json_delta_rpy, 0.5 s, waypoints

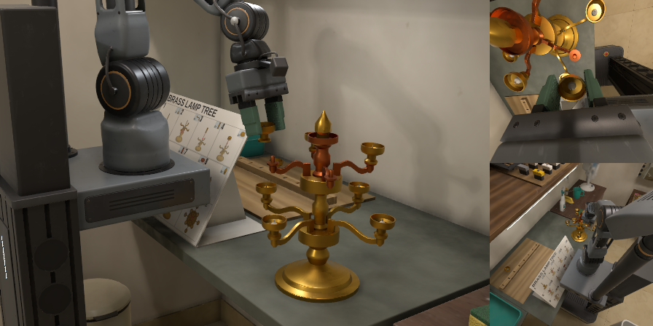R 193 -279 295, 6 -28 -96, -100 -3 -5, 41. Base. Camera -419 -1151 533, 53 80 -28, 84 -55 1

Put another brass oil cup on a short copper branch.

{"arm": {"position": {"x": -7.2, "y": -12.5, "z": -7.1}, "rotation": {"roll": -0.5, "pitch": 0.2, "yaw": -2.5}, "grip": 0.33}, "base": {"forward": 0.0, "left": -0.1, "turn_left": 0.0}}
